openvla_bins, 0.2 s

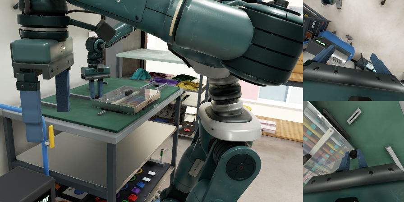R -234 -25 1199, -4 95 29, -79 15 -59, 22. L -155 25 437, -4 95 30, -2 30 -95, 110. Base. Camera 1251, 4 -95 -30

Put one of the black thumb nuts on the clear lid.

128 128 128 125 211 154 1 128 128 128 128 128 128 255 128 128 128
